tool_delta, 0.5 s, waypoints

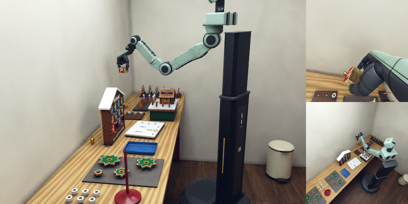R -258 336 2232, 0 100 0, -84 0 55, 34, tips 19 20 149, 19 92 150, 8 54 75, -13 51 68. Base. Camera 1611, -1 28 96, 100 2 0

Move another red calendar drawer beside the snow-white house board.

R555370573500500434484t501516498i502484498m500499501r500499501 B500500500
